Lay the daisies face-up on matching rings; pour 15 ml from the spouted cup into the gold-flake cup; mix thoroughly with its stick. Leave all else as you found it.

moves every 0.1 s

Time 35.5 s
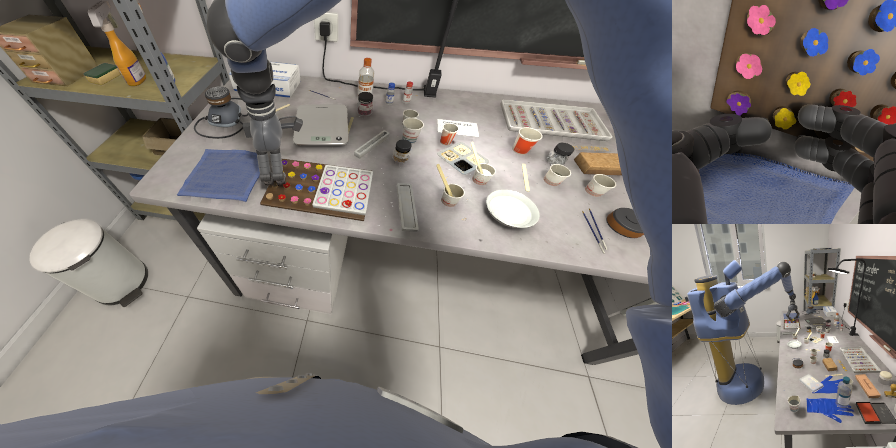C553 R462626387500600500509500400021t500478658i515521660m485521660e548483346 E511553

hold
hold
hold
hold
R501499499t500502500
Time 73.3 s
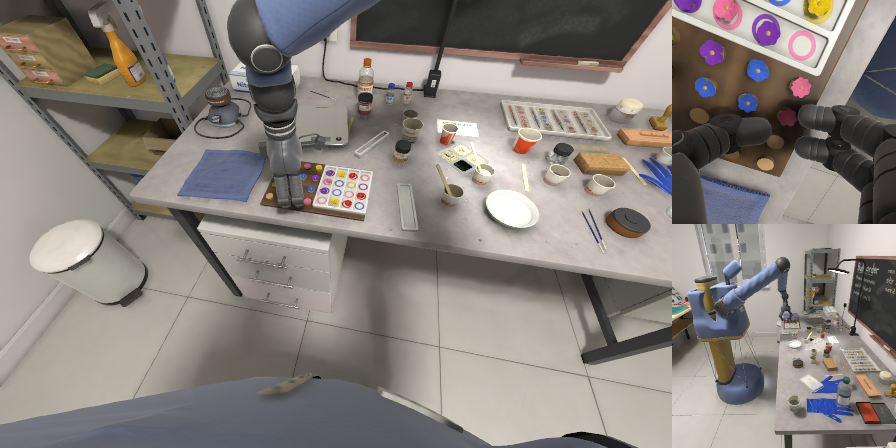C553 R475622364500600500511500401021t500478658i515521660m485521660e564475342 E511553

R496511497
R499507499500499500500
R500503499
R499500499500500500500
hold
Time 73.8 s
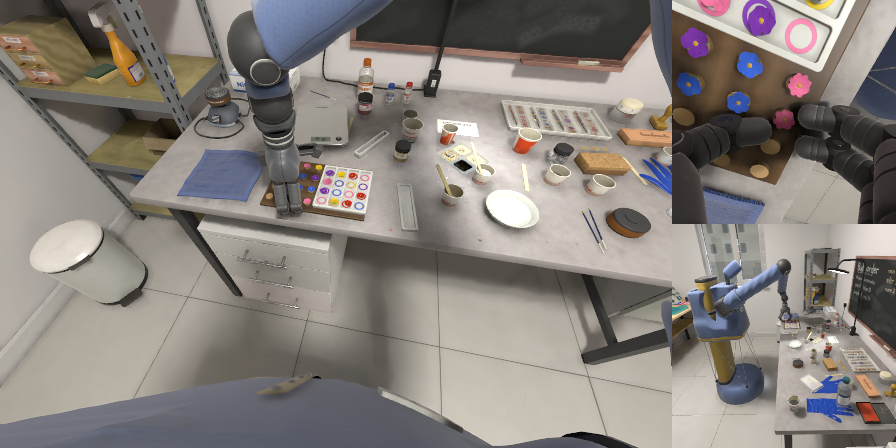C553 R474626363500600500512500401021t500478658i515521660m485521660e562478344 E511553

hold
hold
Rt500506500i500495500m500495500
hold
Ri500495500m500495500
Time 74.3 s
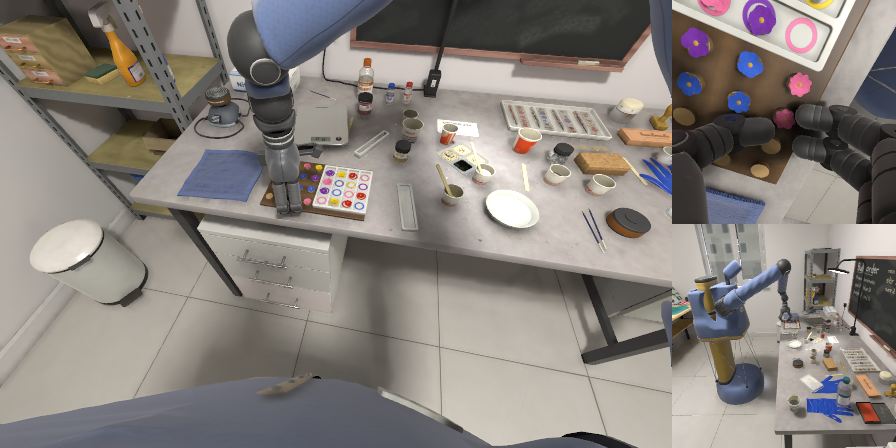C553 R474626363500600500512500401014t500482658i515518660m485518660e562478344 E511553

Rt500499500i500499500m500499500
Rt500501499i500499499m500499499
Ri500499499m500499499
Rt500501500i500498500m500498500
Ri500499500m500499500
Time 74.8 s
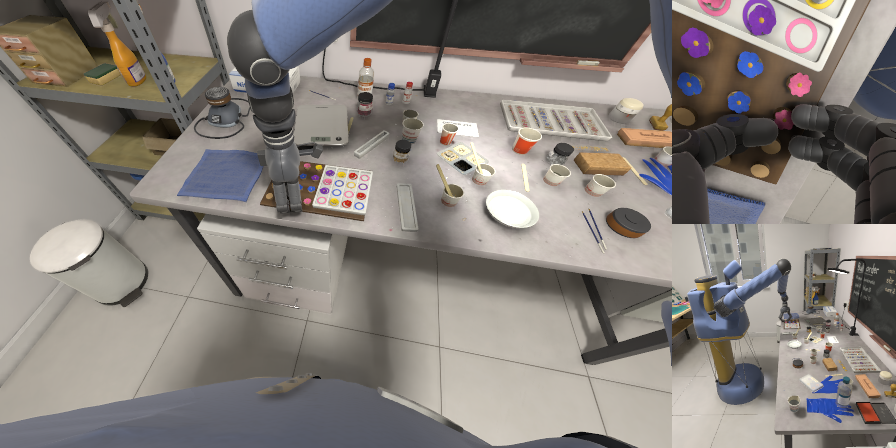C553 R474626363500600500512500401010t500483658i515515659m485515659e562478344 E511553

Rt500501500i500499500m500499500
Rt500500501
R499496499t500502500i500499500m500499500
R499492499t500501501m500499501
R502489499t500501499m500499500
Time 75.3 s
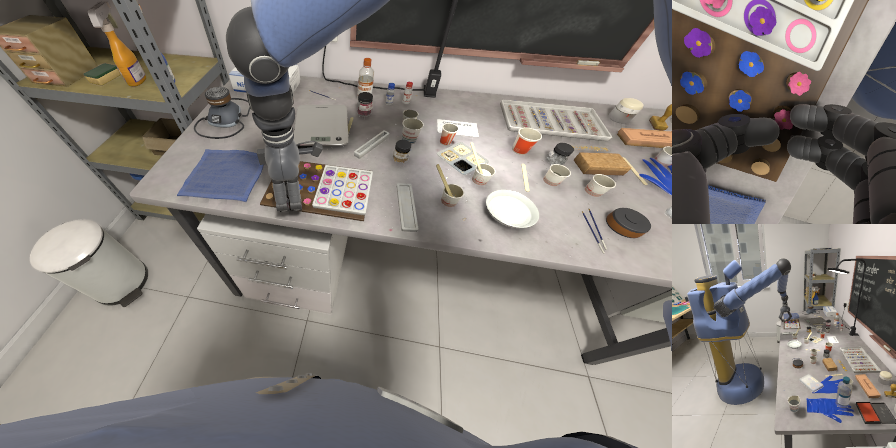C553 R474624363500600500512500401007t500484658i515514659m485514660e563477343 E511553

R507487499t500502499i500498500m500499500
R514487499m500498499
R523490499e521492493
R528494499e525493493
R529498499e525498496
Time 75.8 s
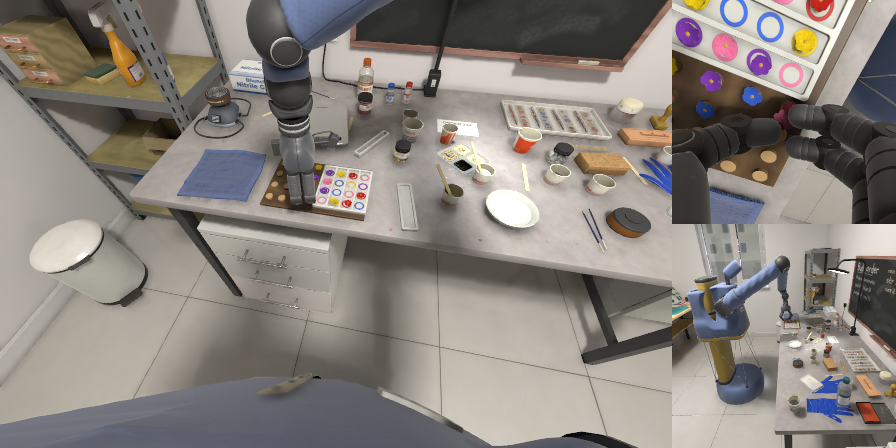C553 R484619363500600500512500401004t500486657i515513660m485512659e572472340 E511553

R524504499m500501500e520503499
R514510499e511507502
R505511499t500499501i500501501m500501501e502509505
R501510500e499508505
R500507500i500501500
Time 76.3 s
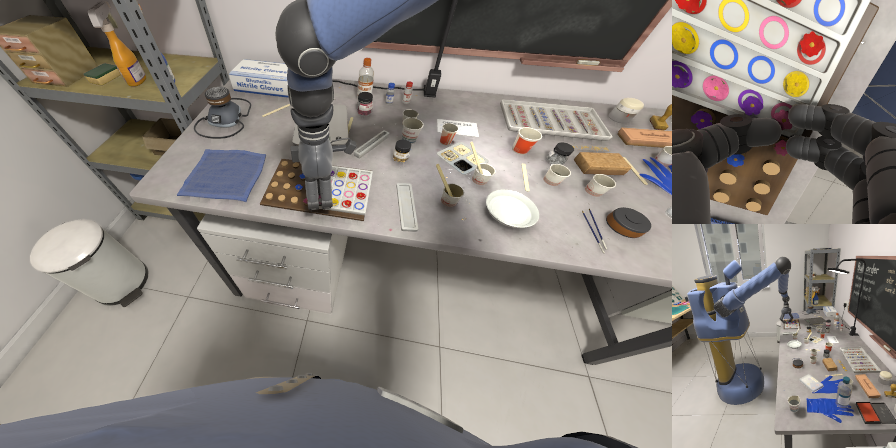C553 R491624363500600500512500401005t500486658i515513660m485513660e578474340 E511553

R499503499
hold
hold
hold
hold
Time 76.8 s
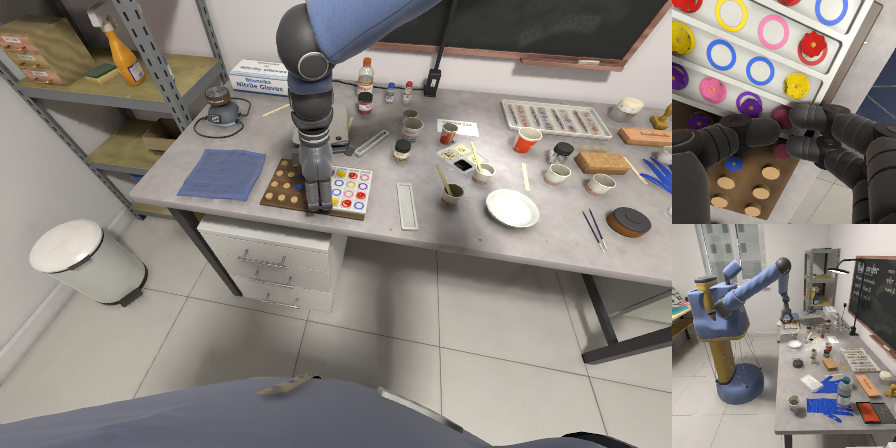C553 R491624363500600500512500401006t500485658i515514660m485513660e578475341 E511553

Rt500499500m500501500
Rt500497500i500503500m500504500
Rt500493500i500506500m500507500
Rt500493500i500507500m500507500
hold
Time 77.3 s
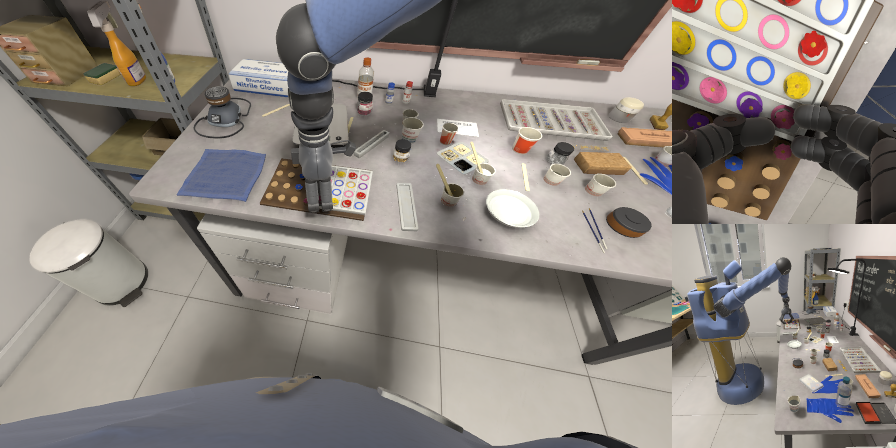C553 R491624363500600500512500401017t500479658i515519660m485519660e578475341 E511553

hold
hold
hold
R499497499
R499493499
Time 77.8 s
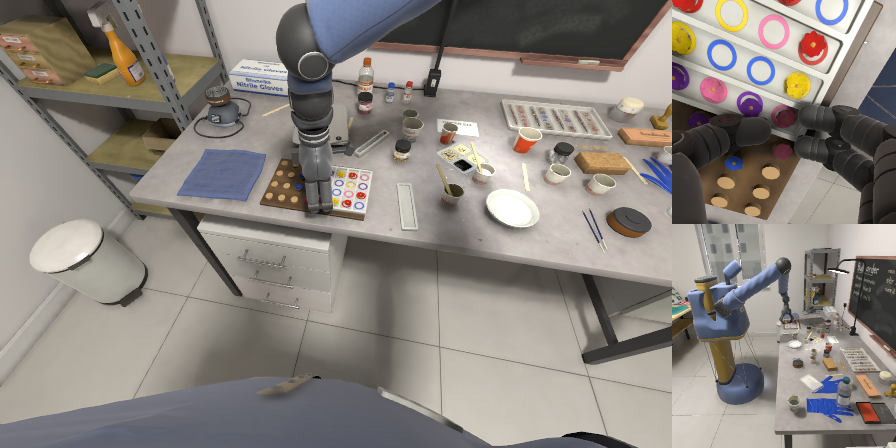C553 R491624362500600500512500401021t500477658i515521660m485521660e578475340 E511553

R497490501
R493488504
R486488509500501500500
R478491514500502500500
R473497517e476504506
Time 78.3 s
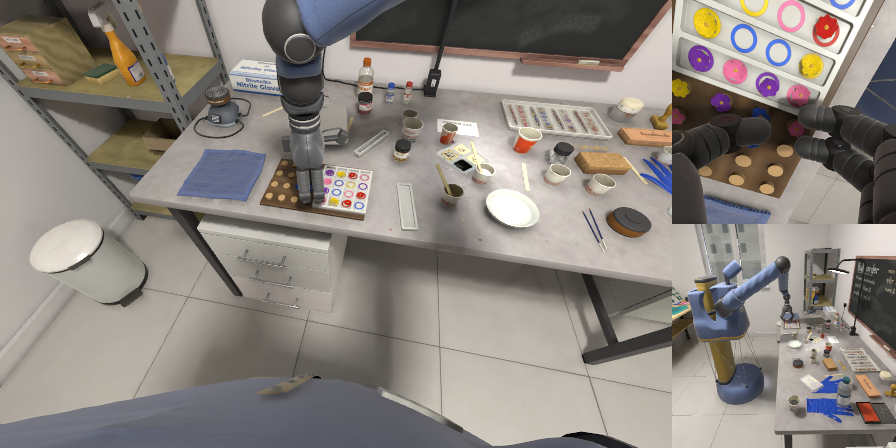C553 R485619367500600500510500401021t500477658i515521660m485521660e574473340 E511553

R473503517500501500500
R478507514500502500500
R486510509
R494511504
R497510500
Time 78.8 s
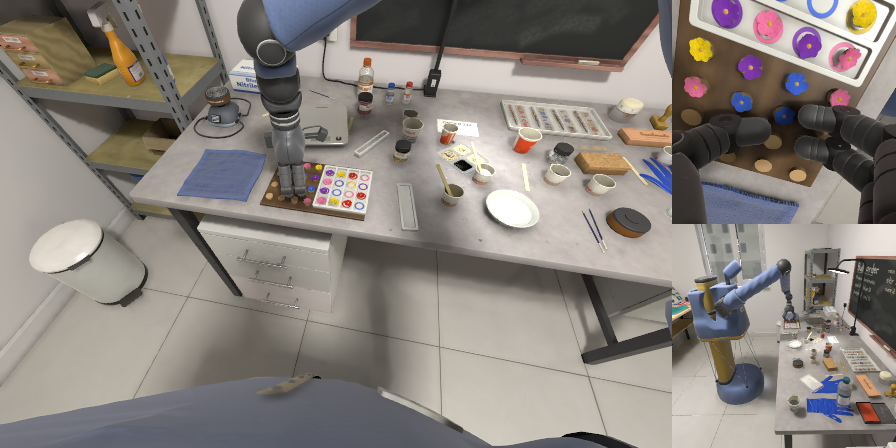C553 R476623373500600499508499400021t500477658i515521660m485521660e564478344 E511553

R499507499
hold
hold
hold
hold
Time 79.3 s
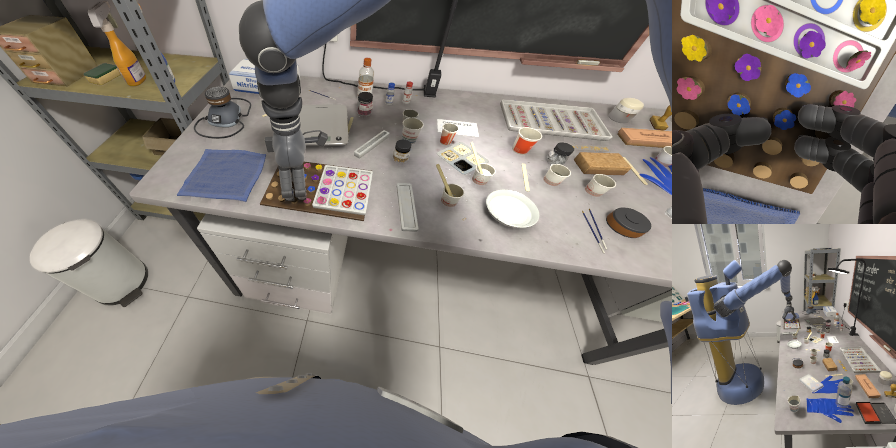C553 R476625373500600500508500400021t500477658i515521660m485521660e564480345 E511553

R499499499t500506500i500495500m500495500
hold
Rt500505500i500495500m500495500
R499499499t500499500i500500501m500499500
Rt500501499i500499499m500499499
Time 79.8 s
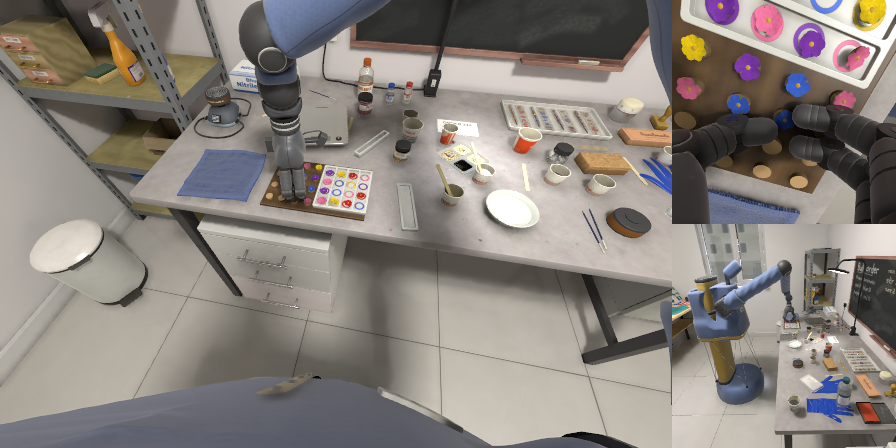C553 R476625373500600500508500400011t500483658i515516660m485516660e564480345 E511553

R499498499i500499499m500499499
R499494499i500498499
R500491499t500499500i500500501m500500501
R506488498t500501500i500499500m500499500
R515486497e514489493
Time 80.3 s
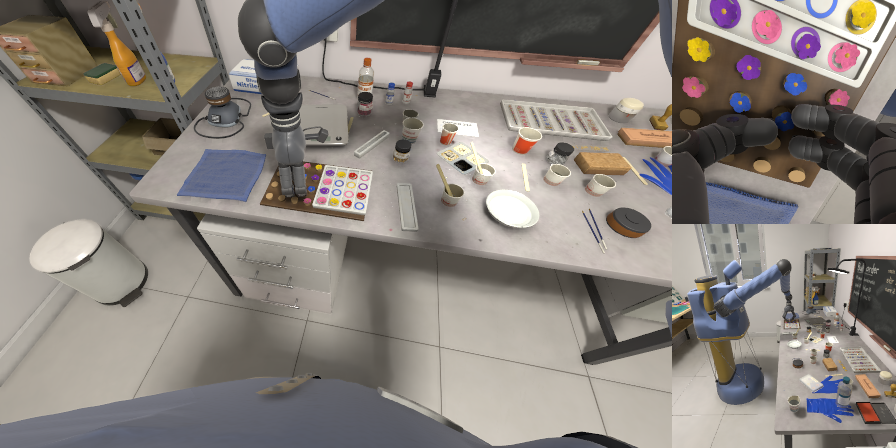C553 R477622373500600500508500400010t500483658i515516660m485515660e566477343 E511553

R529487495t500500501m500500501e525487490
R539491493t500501500i500498500m500499500
R542497493t500500501i500500501m500500501
R539502494t500502499i500499500m500498499
R526508496t500499500i500501500m500500501
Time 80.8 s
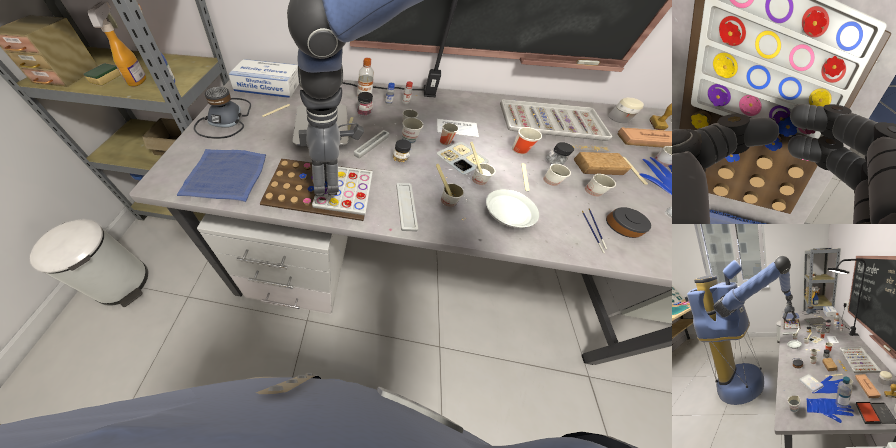C553 R495619370499600500508500400008t500484658i515515660m485515660e584473338 E511553

R513511498t500501500i500499500m500499500
R504511499t500500501e499505504
R500506499e496502502
Re498502501
hold
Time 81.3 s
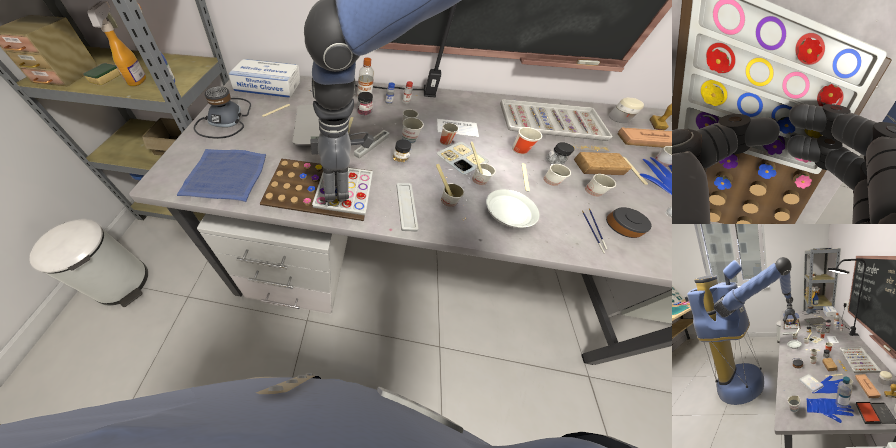C553 R501624369500600500508500400007t500484659i515514660m485514660e585475339 E511553

hold
hold
R499500499
hold
hold
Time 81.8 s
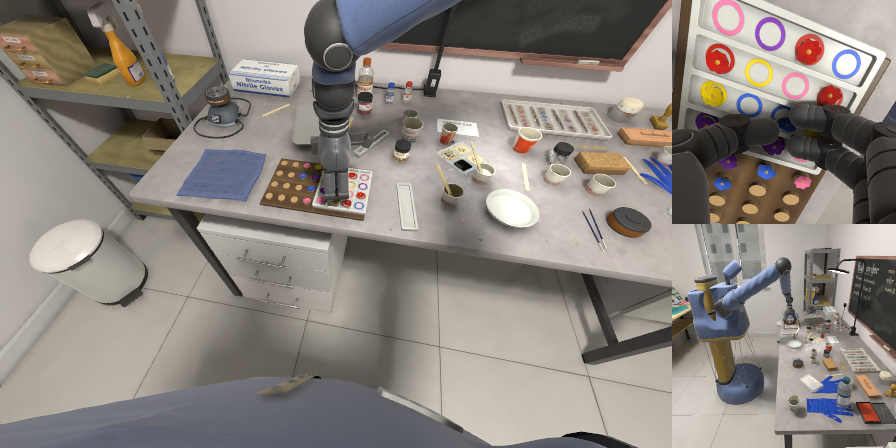C553 R501624369500600500508500400007t500484659i515514660m485514660e585475339 E511553

hold
hold
hold
hold
hold
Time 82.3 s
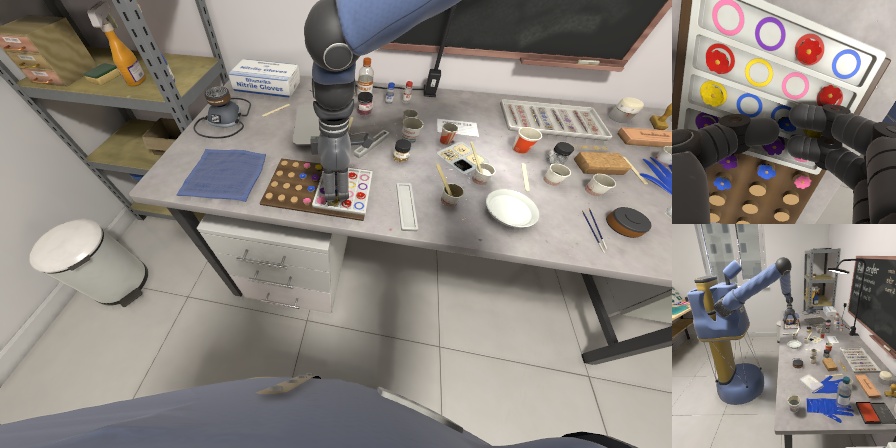C553 R501624369500600500508500400007t500484659i515514660m485514660e585475339 E511553

hold
hold
hold
hold
hold
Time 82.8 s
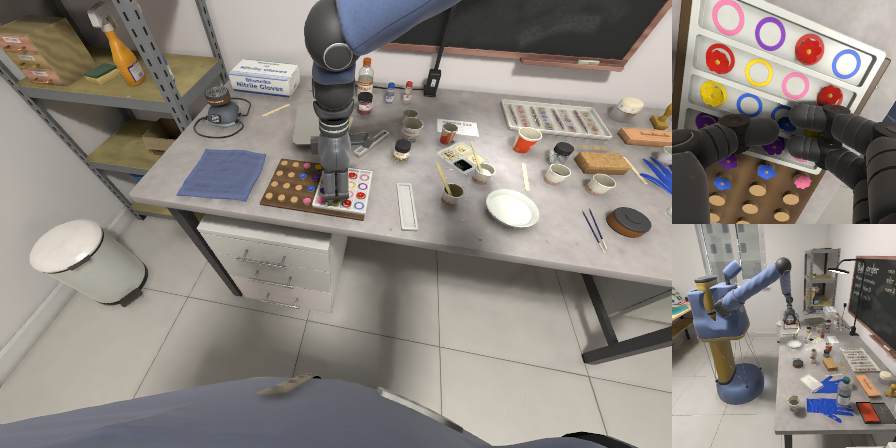C553 R501624369500600500508500400007t500484659i515514660m485514660e585475339 E511553

hold
hold
hold
hold
hold
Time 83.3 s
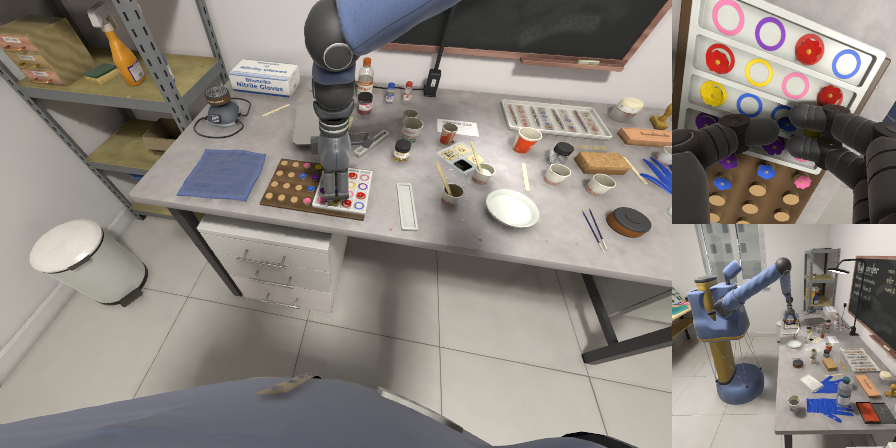C553 R501624369500600500508500400007t500484659i515514660m485514660e585475339 E511553

hold
hold
hold
R499499500
R499499501
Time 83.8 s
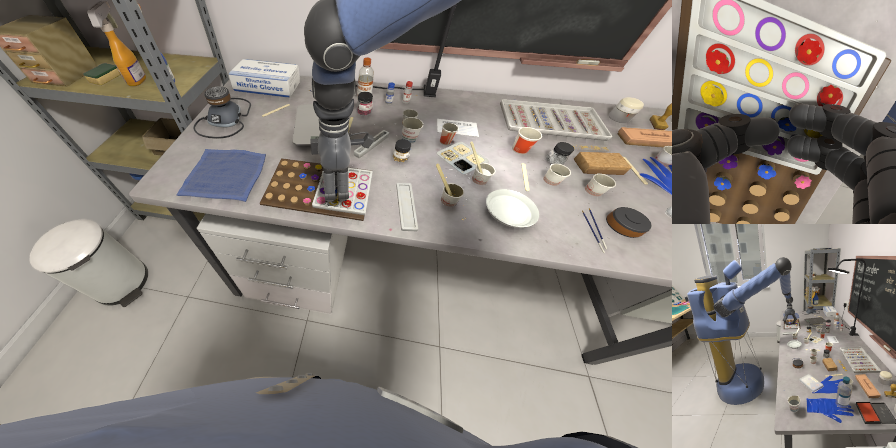C553 R501624369500600500508500400007t500484659i515514660m485514660e585475339 E511553

R499499501
R500499501
R500500502
hold
R499499501
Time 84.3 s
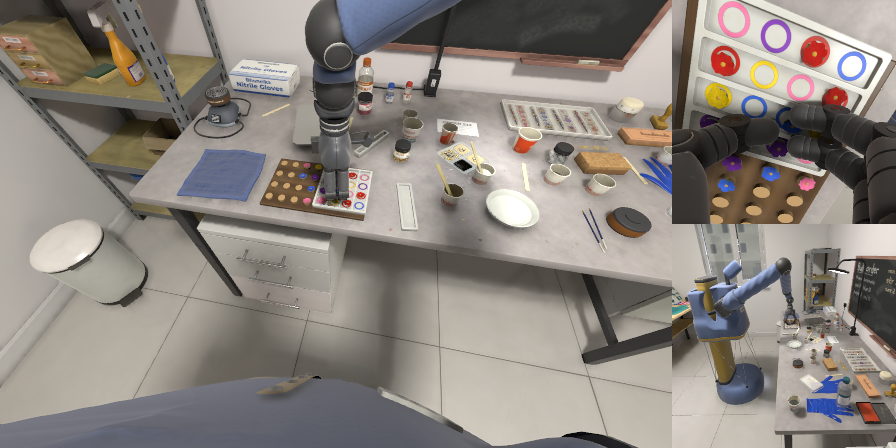C553 R501624370500600500508500400007t500484659i515514660m485514660e585475339 E511553

R499499501
R499499501
hold
hold
hold
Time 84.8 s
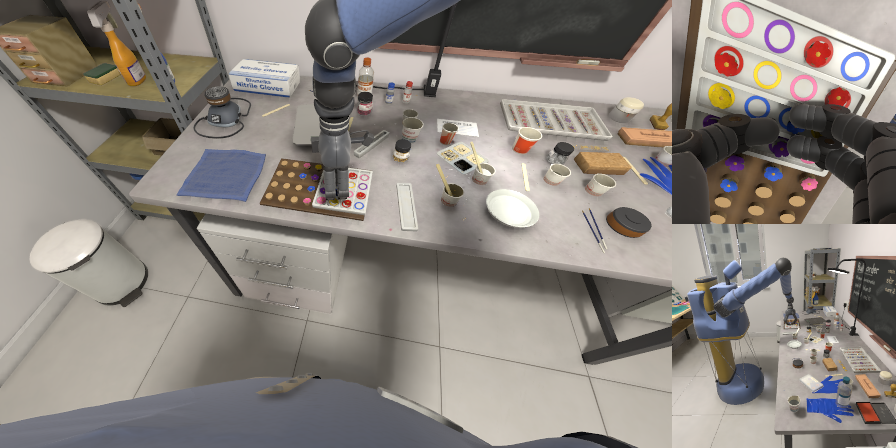C553 R501624371500600500508500400007t500484659i515514660m485514660e585475339 E511553

hold
hold
hold
hold
hold
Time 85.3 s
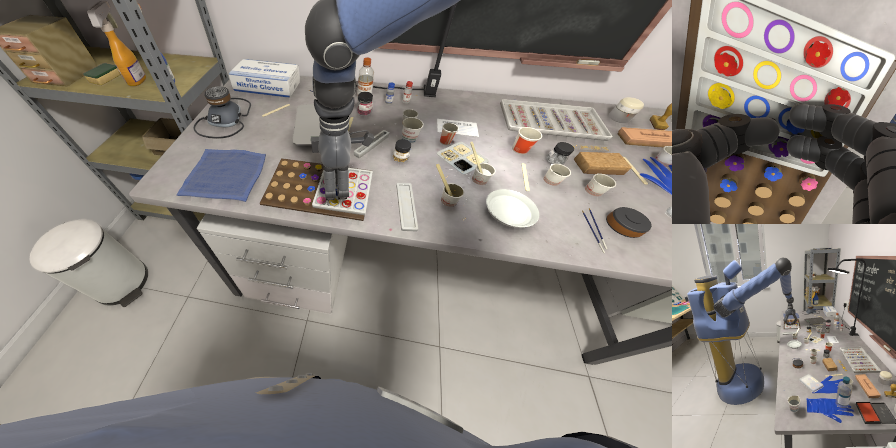C553 R501624371500600500508500400007t500484659i515514660m485514660e585475339 E511553

hold
hold
hold
hold
hold
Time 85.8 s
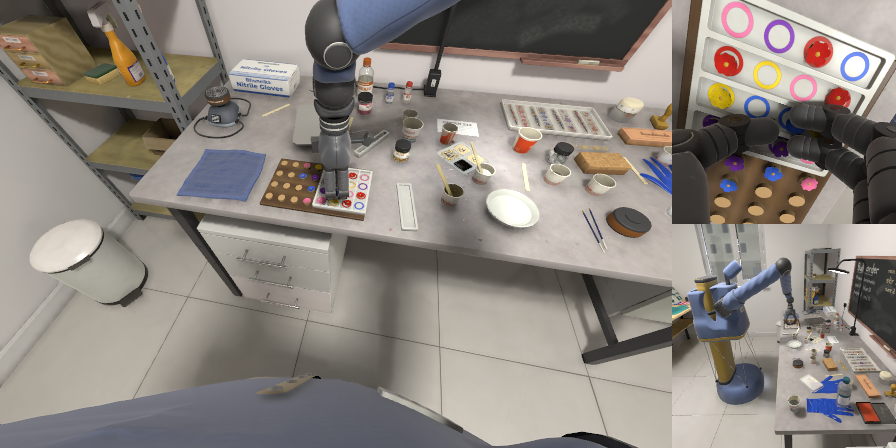C553 R501624371500600500508500400007t500484659i515514660m485514660e585475339 E511553

hold
hold
hold
hold
hold
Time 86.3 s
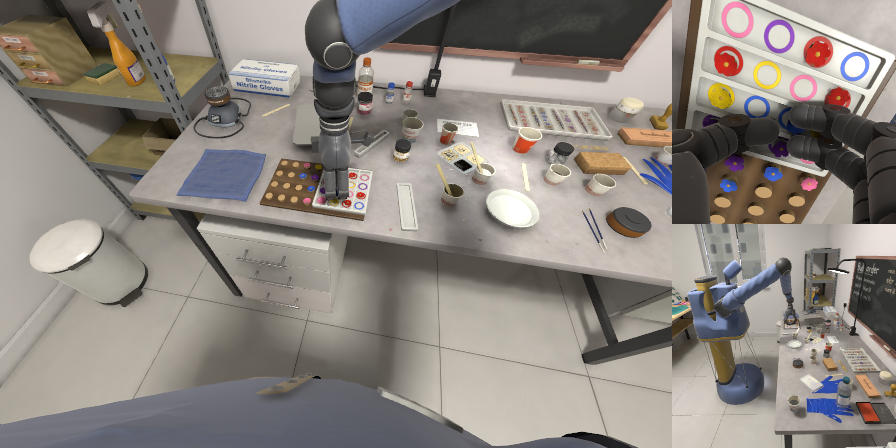C553 R501624371500600500508500400007t500484659i515514660m485514660e585475339 E511553

hold
hold
hold
hold
hold
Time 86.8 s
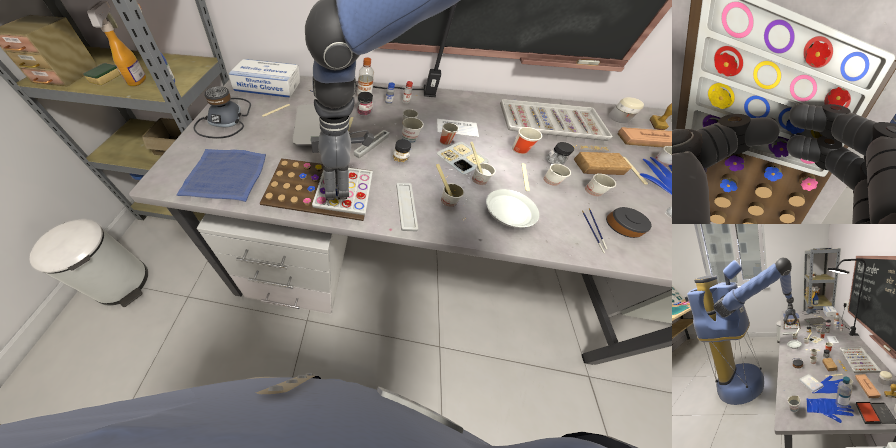C553 R501624371500600500508500400007t500484659i515514660m485514660e585475339 E511553

hold
hold
hold
hold
hold
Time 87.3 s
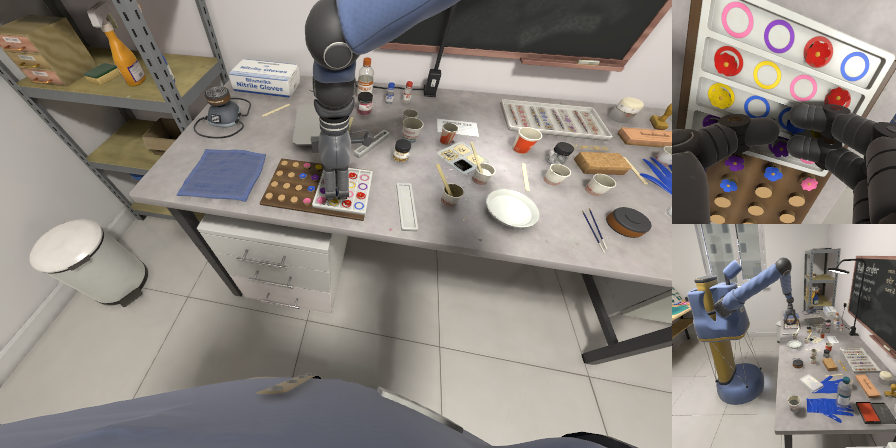C553 R501624371500600500508500400007t500484659i515514660m485514660e585475339 E511553

hold
hold
hold
hold
Rt500493500i500508500m500507500
hold
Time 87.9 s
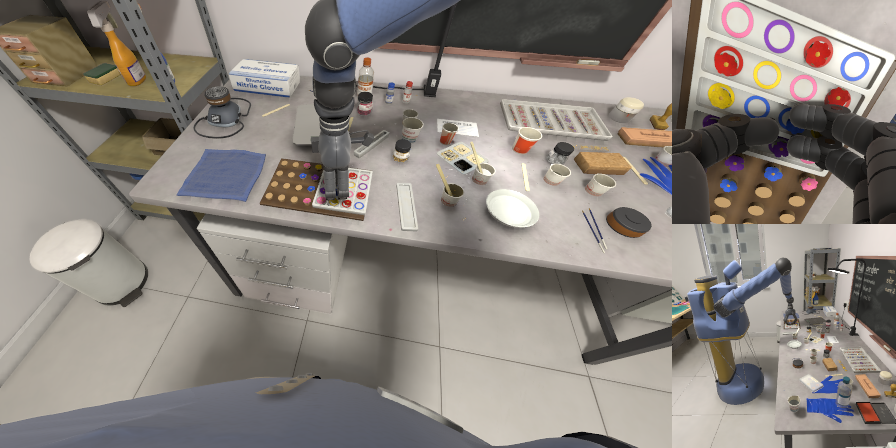C553 R501624371500600500508500400010t500483659i515515660m485515660e585475339 E511553

Ri500506500
Rm500503500
hold
hold
R499497499
R499493499501502501500
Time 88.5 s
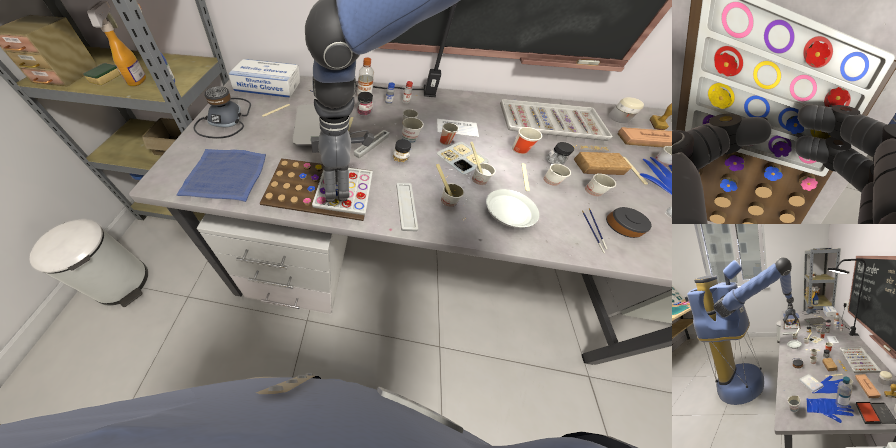C553 R501624371500600500508500400021t500477659i515521660m485521660e585475339 E511553

R497491499502505503500
R495492499504509505500
R494495498505512506500
R494497498505512506500
R494498499504511506500e513505499
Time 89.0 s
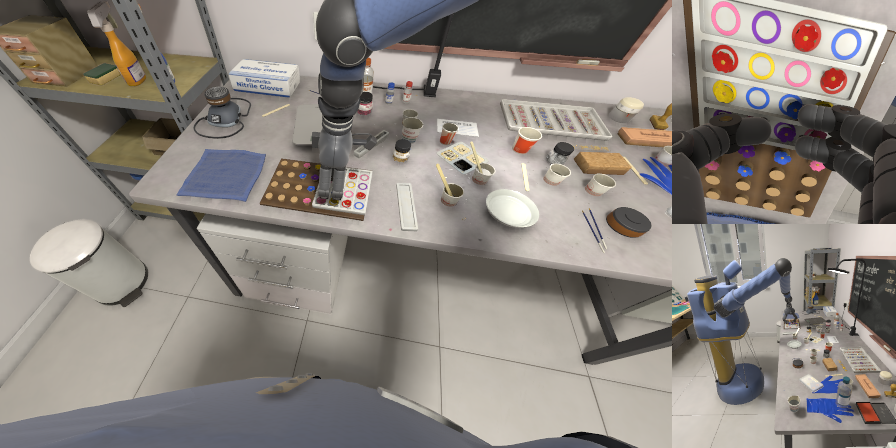C553 R499621371492599508490507401021t500477659i515521660m485521660e593476338 E511553

R495498499504509505500e511504499
R497498499503505503500
hold
hold
hold
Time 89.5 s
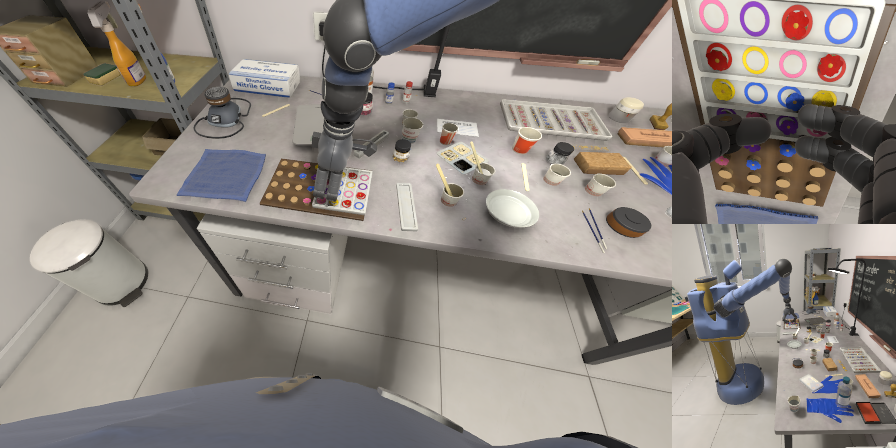C553 R497621371488598512481510402021t500477659i515521660m485521660e596477337 E511553

R498502499
R499506500
R499506500
R499504501
R499503501
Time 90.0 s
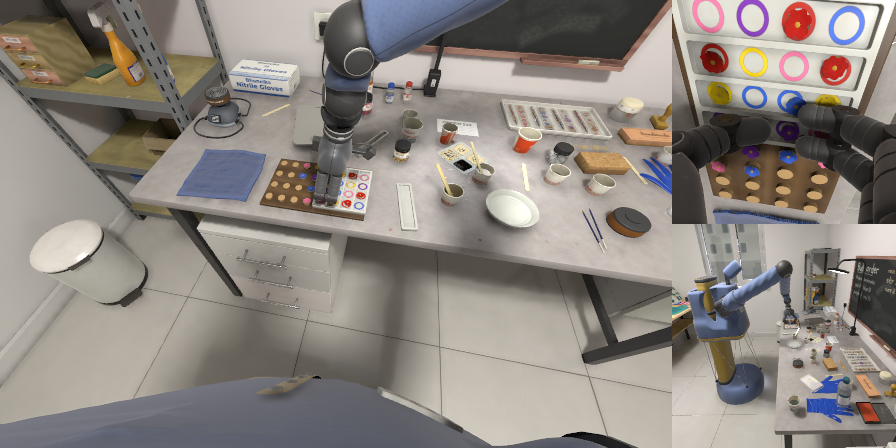C553 R497623371488598512481510402021t500477659i515521660m485521660e596479338 E511553

R500502501
R500500501
R499499502
R499499502
R500499502
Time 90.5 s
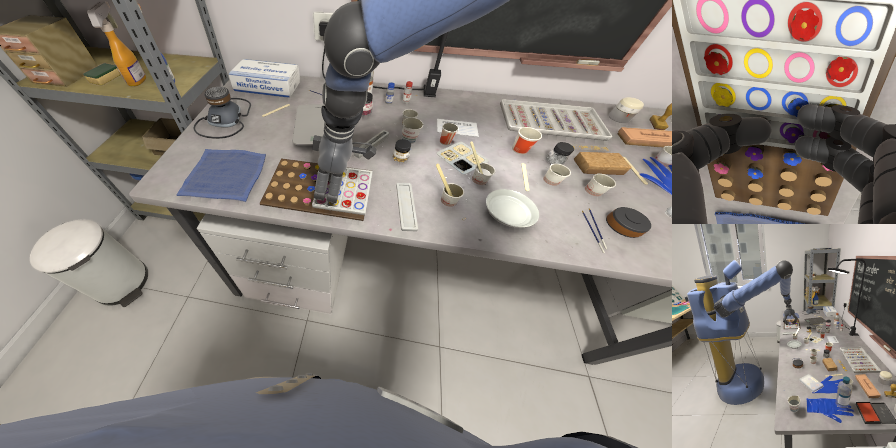C553 R498624372488598512482510402021t500477659i515521660m485521660e596479339 E511553

R500498502i500501501
R499496501
R499492500
R499489500
R499488499
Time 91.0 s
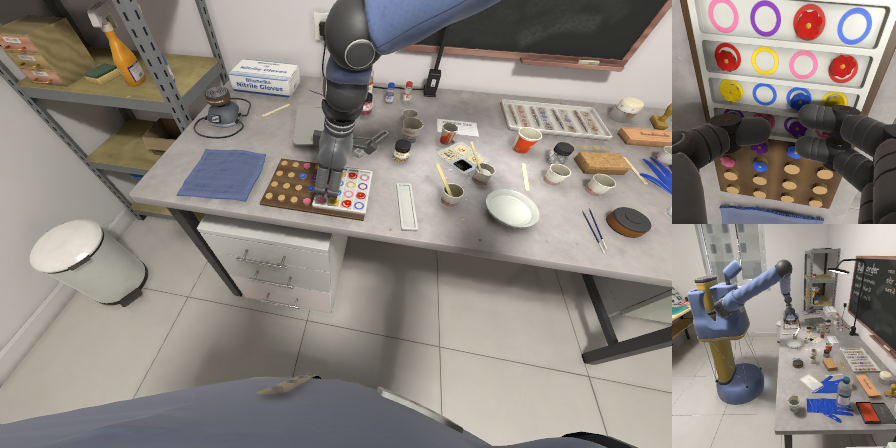C553 R498621373487598512482510402022t500477659i515521661m485521660e597478338 E511553

R499488499
R499492500
Re499498499
hold
R499499499
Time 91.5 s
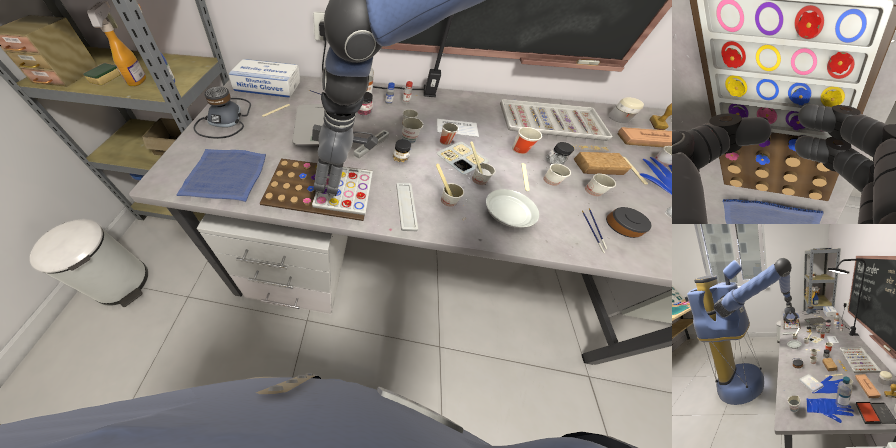C553 R498618373488598512482510402022t500477659i515521661m485521660e597476336 E511553

hold
hold
R493500502499499499500
R486500506498496497500
R475501512497491495500
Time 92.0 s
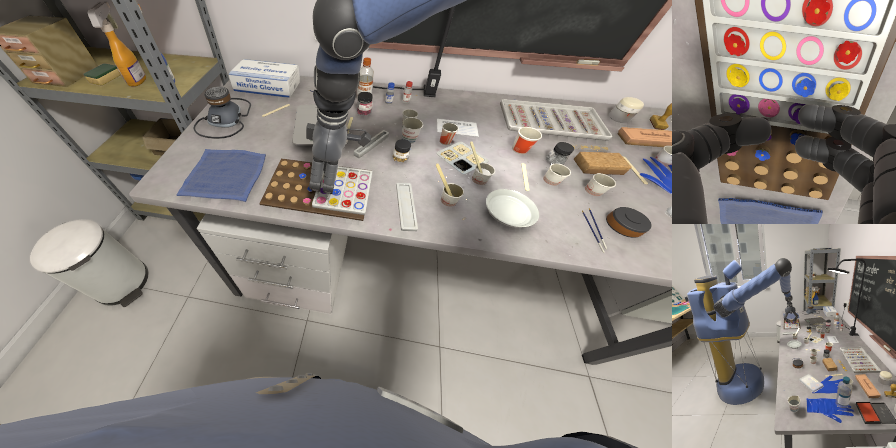C553 R494618375490599510486508401022t500477659i515521661m485521660e592476338 E511553

R466502516495488493500e449502513
R463503518494487493500e440502512
R465504517495487493500
R477508510498492495500
R489511504499496498500
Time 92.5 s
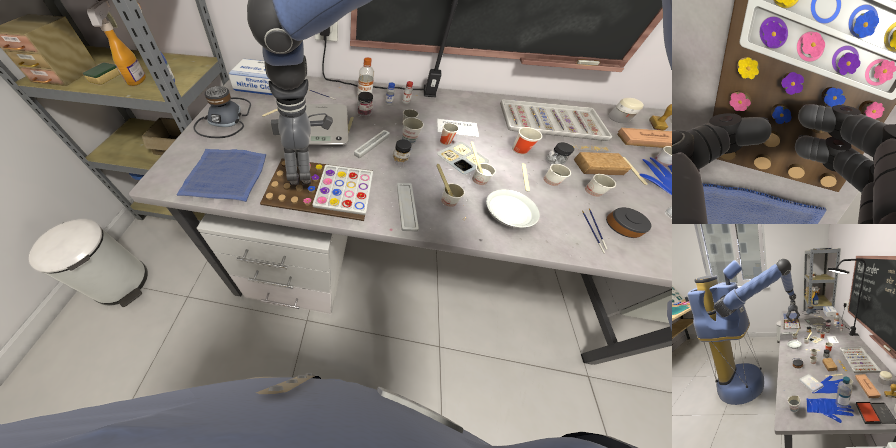C553 R479621383500600500507500400022t500477659i515521661m485521660e565477343 E511553

R497510501
R500508500
R500504499
hold
hold
hold
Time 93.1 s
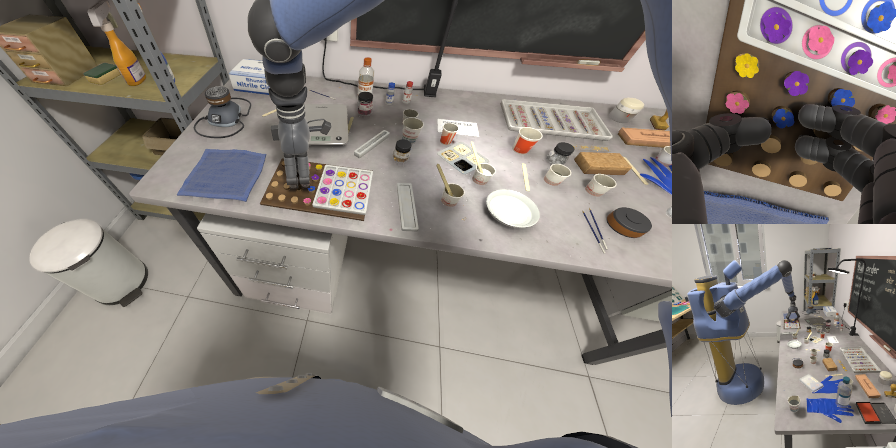C553 R478625383500600500508500400022t500477659i515522661m485521660e563480345 E511553

Rt500505500i500494500m500495500
hold
Rt500505500m500495500
Rt500503500i500496500m500496500
Rt500499500i500499500m500499500
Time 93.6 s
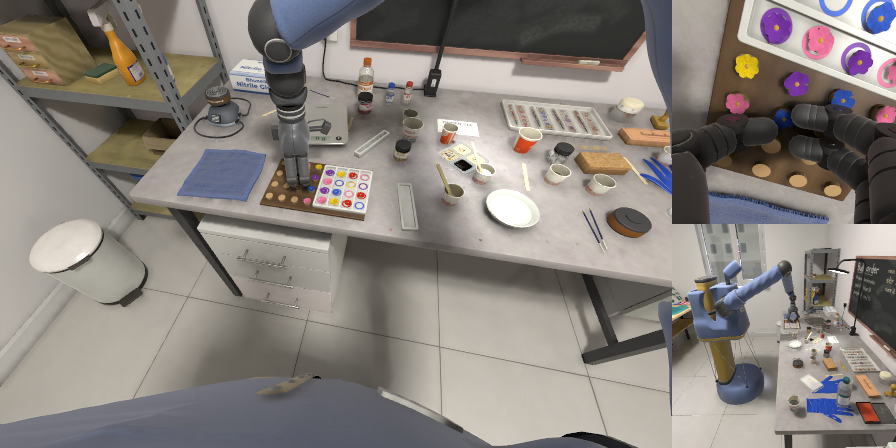C553 R478625383500600500508500400010t500483659i515515661m485515660e563480345 E511553

Rt500500499i500497499m500498499
Rt500502500i500499500m500499500
Rt500501499i500498499m500499499
Rt500502499i500498499m500498499
hold
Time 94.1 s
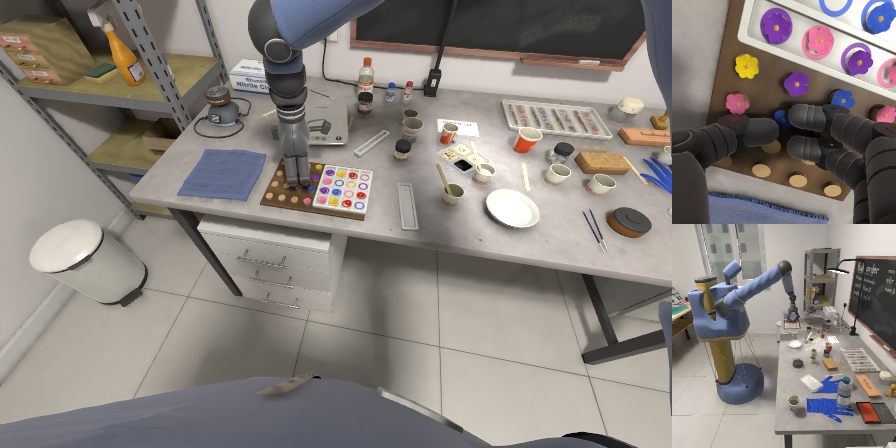C553 R478625383500600500508500400007t500484658i515513660m485514659e563480345 E511553

Ri500499500m500500501
Rt500502500i500499500m500499500
hold
R499499500
R499497500i500498500
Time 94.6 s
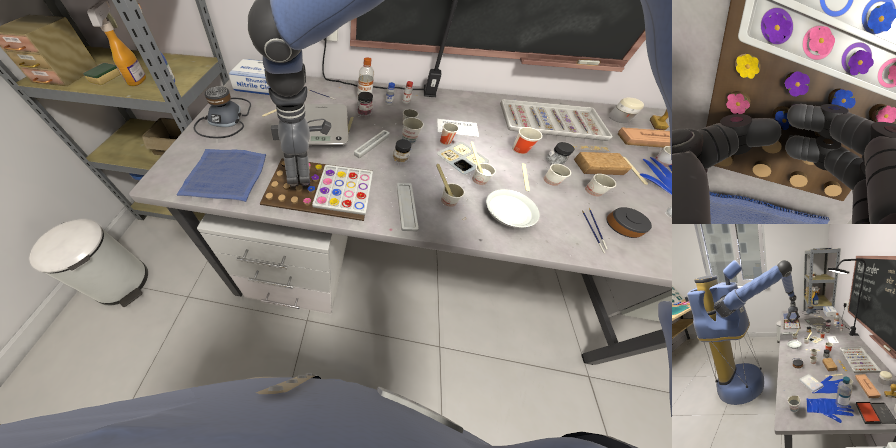C553 R478625384500600500508500400004t500486658i515512660m485513659e563480345 E511553

R499493499i500499500
R503489498
R510486497
R521486494t500500501m500500501
R534489491e530488490
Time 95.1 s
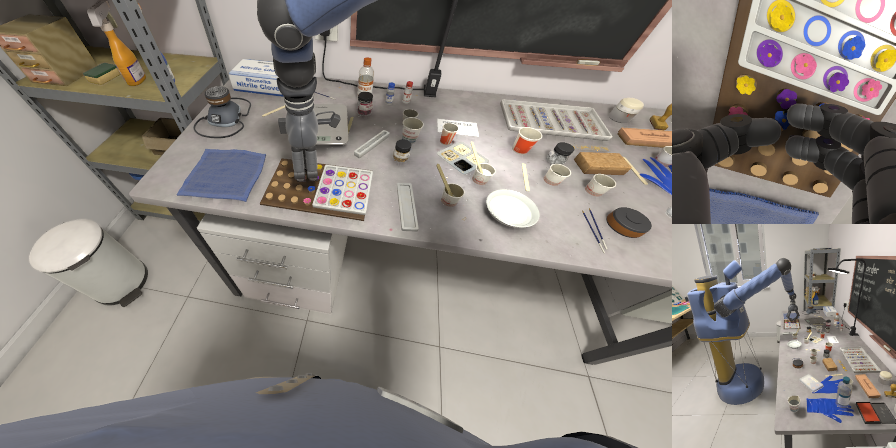C553 R485619382500600500508500400004t500486658i515512660m485513660e569476342 E511553

R541494489
R541499489
R532505492500500499500
R519509495t500499500
R508511497
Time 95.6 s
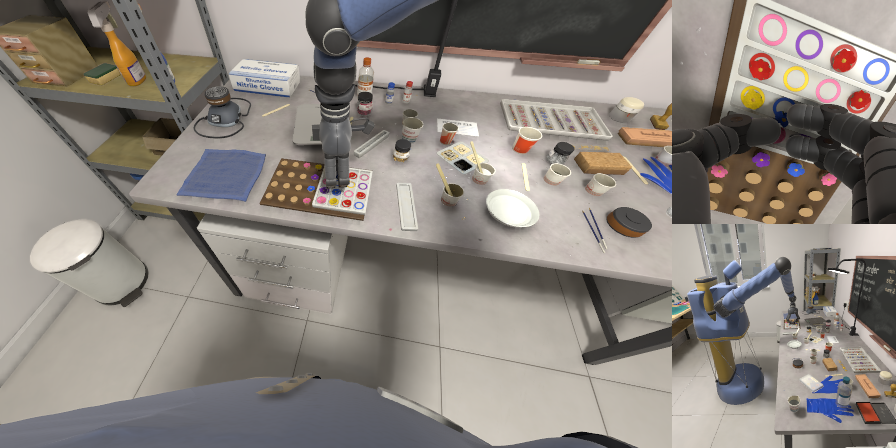C553 R502622378500600500508500400005t500485659i515512660m485513660e584474339 E511553

R502510499t500500499
R499507499i500502500m500501500
Rt500501500i500499500m500499500
hold
hold
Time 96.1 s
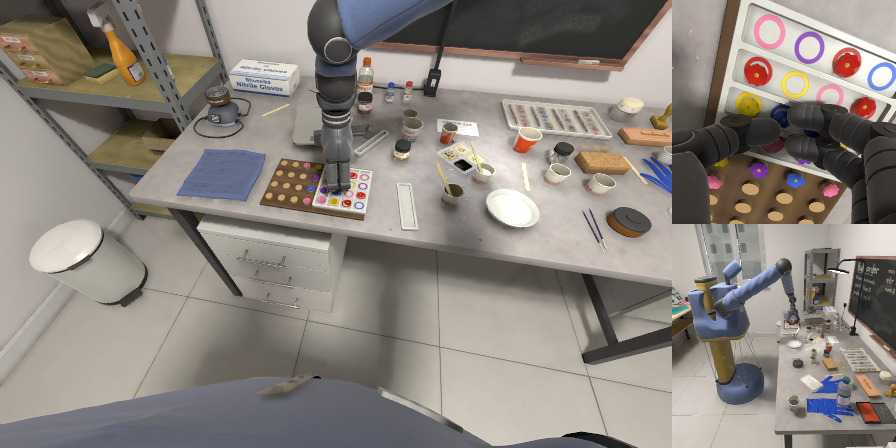C553 R502624377500600500508500400004t500485659i515512660m485512660e585476340 E511553

hold
hold
hold
Rt500499500i500501500
Rt500498500i500502500m500502500
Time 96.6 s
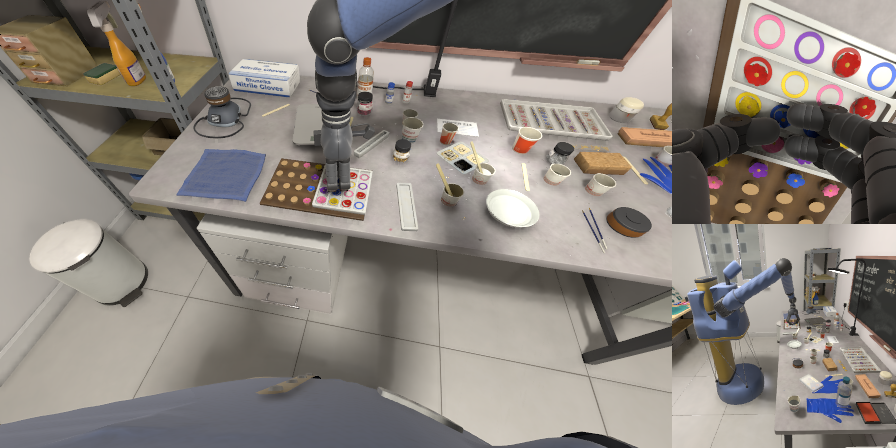C553 R502624377500600500508500400005t500485659i515512660m485512660e585476340 E511553

Rt500496500i500504500m500504500
Rt500496500i500505500m500505500
Rt500493500i500508500m500508500
hold
hold
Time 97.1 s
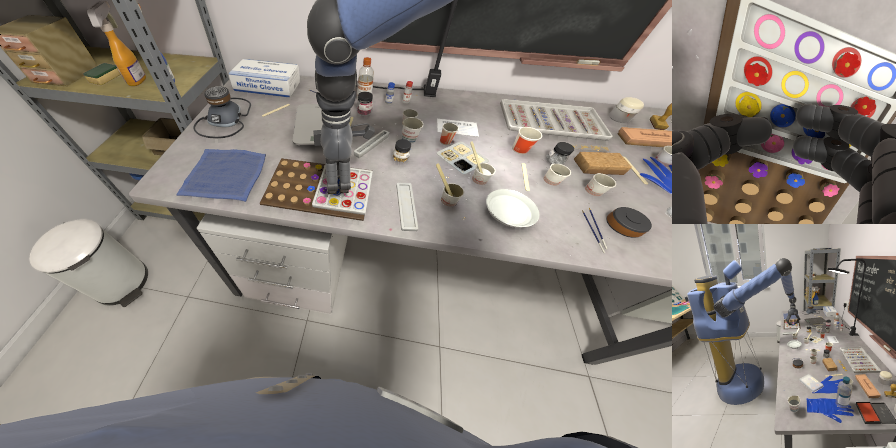C553 R502624377500600500508500400021t500477659i515520660m485520660e584476340 E511553

Rt500499500
hold
Rt500501500
hold
R499497500
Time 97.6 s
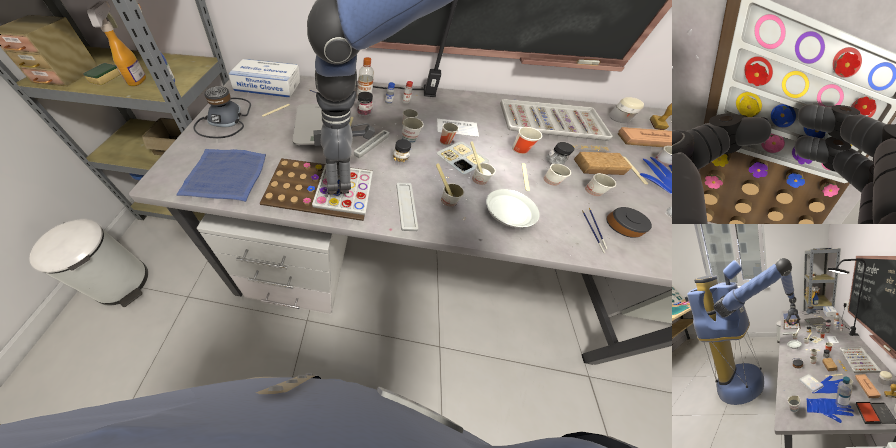C553 R502624377500600500508500400021t500477659i515521660m485521660e584476340 E511553

R499494500e500496498
R497490502e497494497
R492488504
R484488510500501500500
R476491516
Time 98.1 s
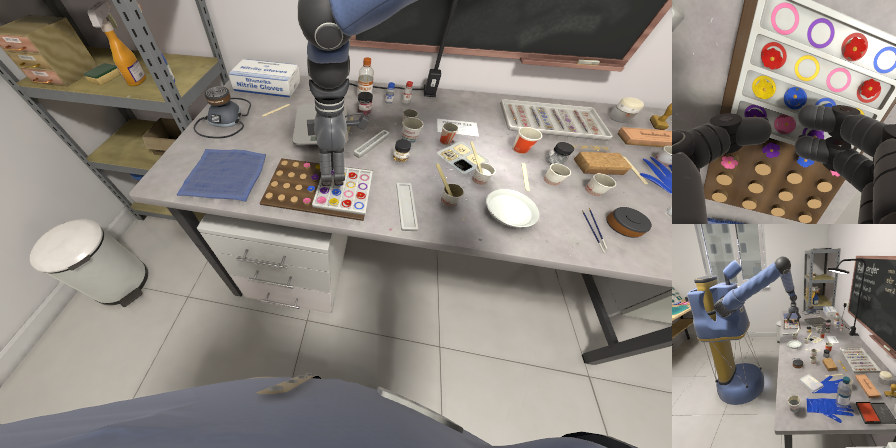C553 R497619381500600500507500400021t500477659i515521660m485521660e581473339 E511553

R470495521500501500500
R467498523500502500500e468509510
R468502522e468510510
R472506518501501500500
R481510512
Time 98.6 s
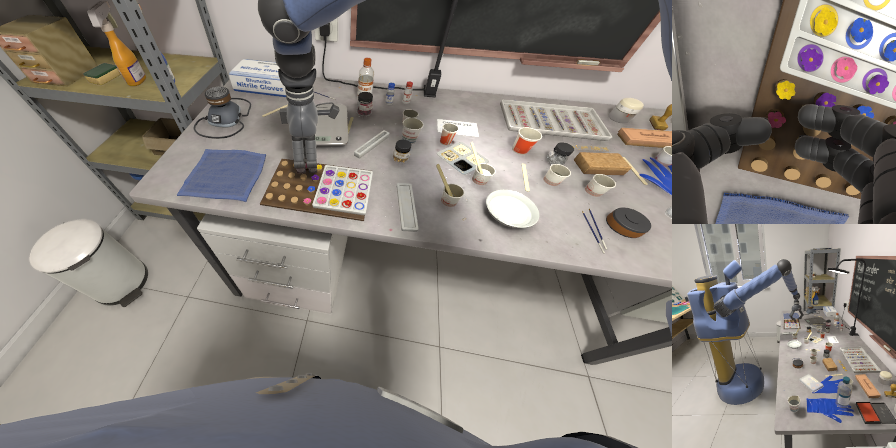C553 R482621393500600499505499400021t500477659i515521660m485521660e565478344 E511553

R490511506
R495509502
R498507500
R499504500
R500501500
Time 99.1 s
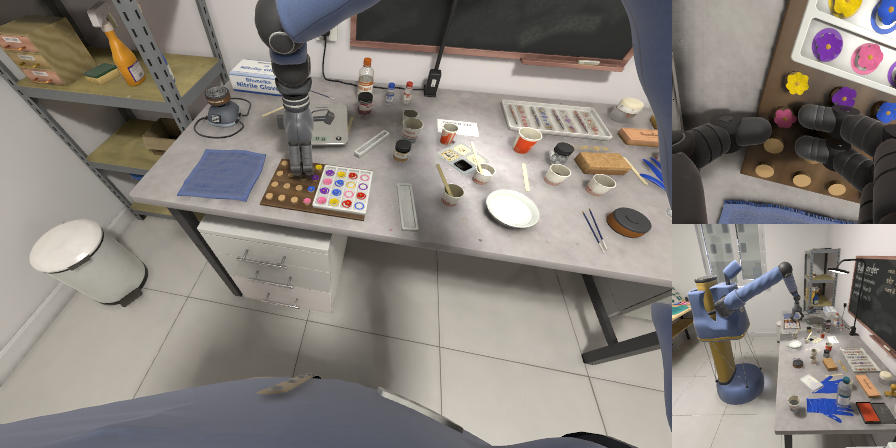C553 R480626394500600500505500400021t500477659i515521660m485521660e562482346 E511553

hold
hold
R499499498t500502500i500498500m500498500
Rt500505500i500495500m500495500
Ri500495500
Rt500504500i500495500m500495500
